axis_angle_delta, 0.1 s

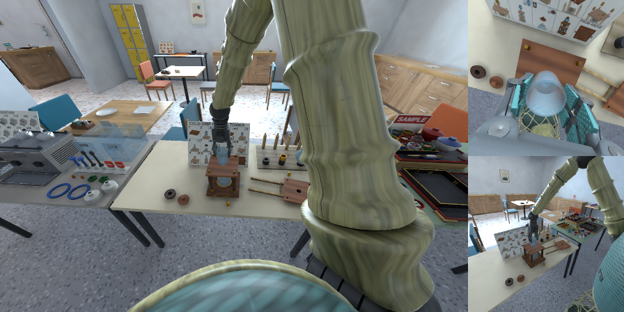R 705 -265 263, 1 0 -100, -51 -86 0, 57. Base. Head -27 41. Camera 126 -38 771, 67 -34 -65, -45 -89 0

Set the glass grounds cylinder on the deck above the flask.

position: 0.0 0.0 -0.4; gripper: 5.4
base: 0.0 0.0 0.0
